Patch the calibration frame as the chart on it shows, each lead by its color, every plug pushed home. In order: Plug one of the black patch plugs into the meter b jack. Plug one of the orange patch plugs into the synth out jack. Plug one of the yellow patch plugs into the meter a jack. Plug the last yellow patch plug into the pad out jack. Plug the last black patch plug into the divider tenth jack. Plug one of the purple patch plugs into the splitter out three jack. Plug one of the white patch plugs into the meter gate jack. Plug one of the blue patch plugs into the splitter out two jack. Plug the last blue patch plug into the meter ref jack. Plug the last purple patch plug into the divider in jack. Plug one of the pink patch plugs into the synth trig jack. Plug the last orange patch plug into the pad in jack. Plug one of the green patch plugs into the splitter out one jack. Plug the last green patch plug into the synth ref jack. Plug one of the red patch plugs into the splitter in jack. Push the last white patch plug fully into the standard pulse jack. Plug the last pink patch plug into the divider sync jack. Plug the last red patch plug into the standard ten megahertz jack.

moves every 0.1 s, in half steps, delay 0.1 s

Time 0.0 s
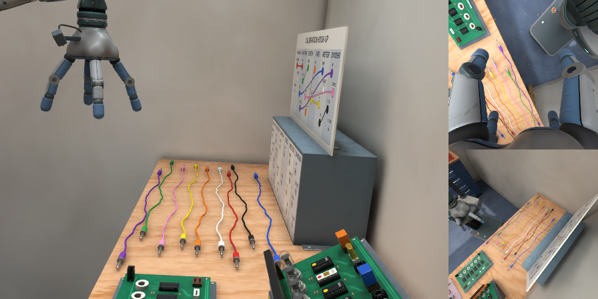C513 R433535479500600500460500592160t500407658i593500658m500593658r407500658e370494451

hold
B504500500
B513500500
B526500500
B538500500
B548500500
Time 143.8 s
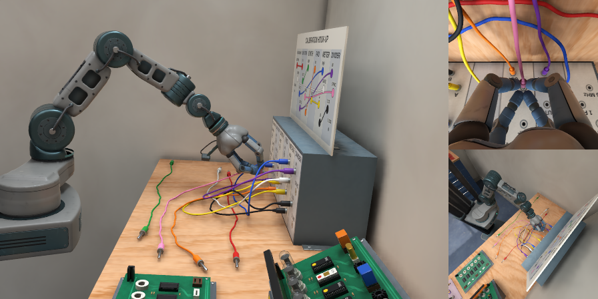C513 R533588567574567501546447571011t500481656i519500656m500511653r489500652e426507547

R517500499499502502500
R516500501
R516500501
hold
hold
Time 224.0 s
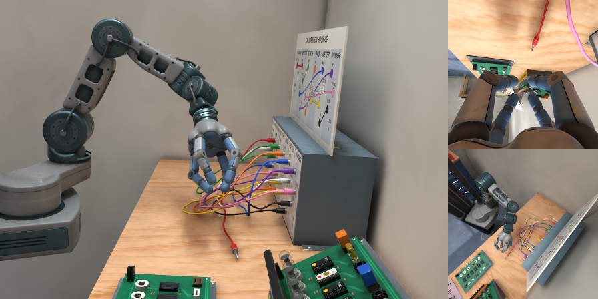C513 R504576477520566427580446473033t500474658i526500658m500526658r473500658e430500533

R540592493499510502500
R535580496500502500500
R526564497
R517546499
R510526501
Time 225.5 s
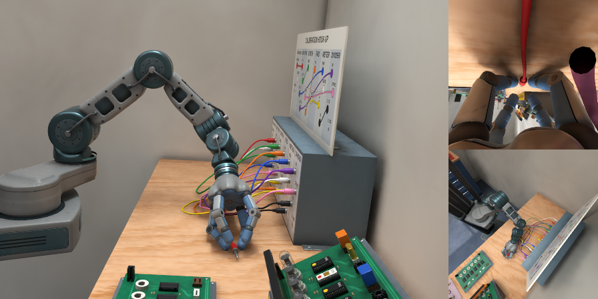C513 R514606472516566426579447469032t500475657i525500657m500526658r473500658e456518532

hold
Rt500502501i498500501m500496500r504500500
Rt500503501i496500501m500495500r505500500
Rt500504501m500495500r505500500
Rt500499500i501500500m500495500r505500500
Rt500503499i496500499m500496499r504500499
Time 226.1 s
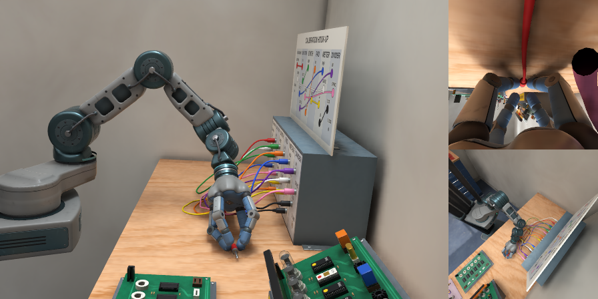C513 R514607472516566426579447469024t500479658i521500658m500522658r478500658e457518532

Rt500510495i485500493m500486493r514500493
Rt500516492i476500487m500478487r522500487
Rt500516492i475500486m500479488r521500488
Rt500510496i484500492m500494497r506500497
Rt500506498i489500495m500499500r501500500
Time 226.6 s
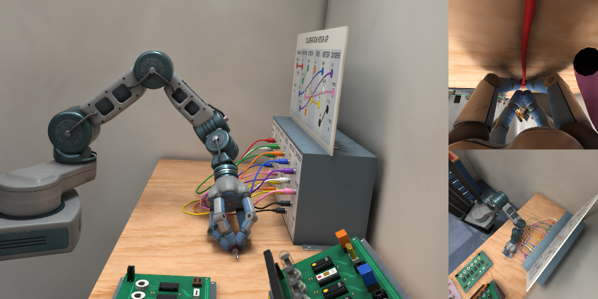C513 R514607472516566426579447469008t500482656i518500656m500509652r490500652e457518532

Rr501500500
Rt500507497
hold
hold
R500496500t500508496i488500494m500497498r503500498
R500490500t500509496i487500494m500496498r504500498
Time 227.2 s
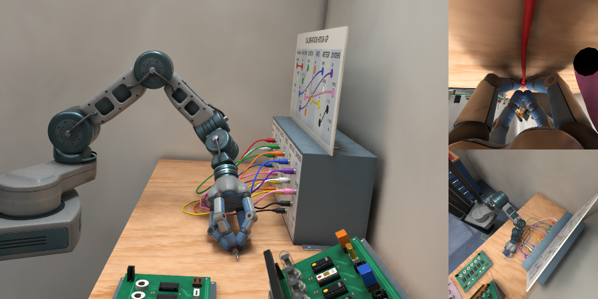C513 R514607472516566426579447469011t500481657i519500657m500511653r489500653e457518532

R500482500
R496476499
R475478501
R447482503
R422484508
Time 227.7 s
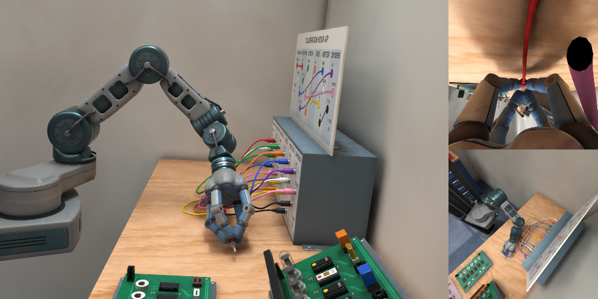C513 R511602472516566426579447469010t500481657i519500657m500511653r489500653e453515532

R410482514
R399478528
R396474539t500510495i483500492m500493496r507500496
R398472552t500512494i480500490m500490494r510500494
R405470563t500514493i478500488m500488493r512500493
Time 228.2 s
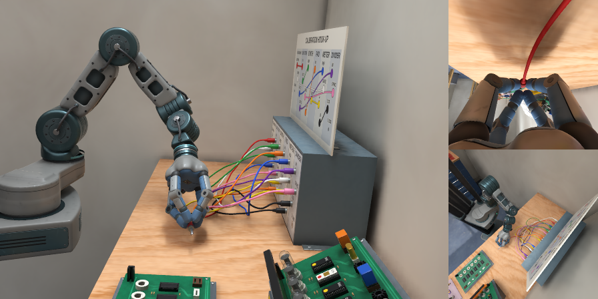C513 R486596479517566426579446470009t500481657i518500657m500510653r490500653e433505535

R414468576t500516492i476500486m500486491r514500491
R424468585t500518490i473500483m500484489r516500489
R435468595t500518490i472500482m500483488r517500488
R446468601501500502500m500483489r517500489
R457468606501492502500i472500483
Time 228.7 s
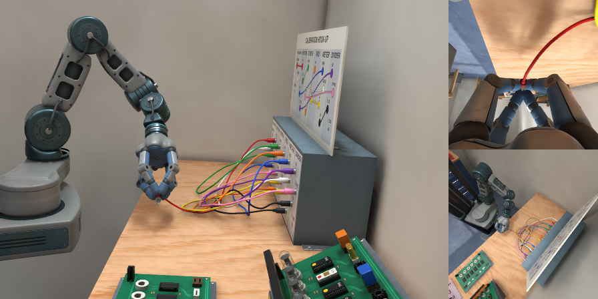C513 R465588500517566427579447470007t500482656i518500657m500509652r491500652e410499542

R466468611502486501500
R475470616502478501500
R485470617501472502500e454508528
R493472617499464502500
R500472615500460500500
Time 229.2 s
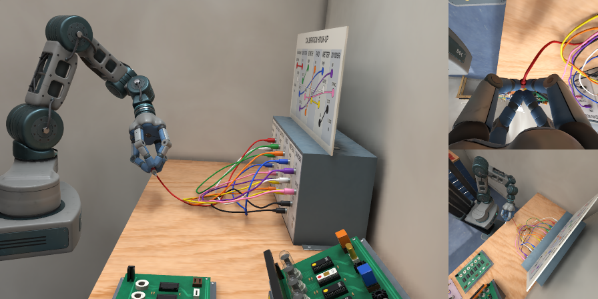C513 R458580530529567432584448485007t500482656i518500657m500509652r491500652e396499549

R511474614500456500500
R519476610500454500500
R526478606500452500500
R532478600500452500500
R540480596500452500500
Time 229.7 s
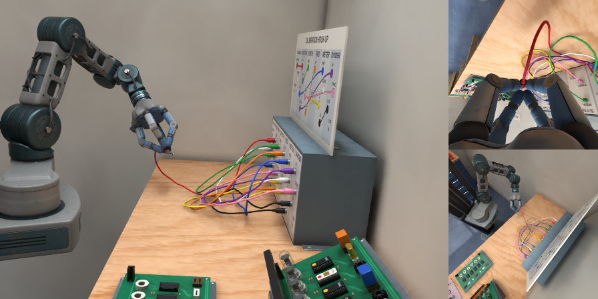C513 R463573559554567449583448520007t500482656i518500657m500509652r491500652e389500554

R547482594502452501500
R554482592502452501500
R563482588502452501500
R572486587501452498500
R582488581501454498500
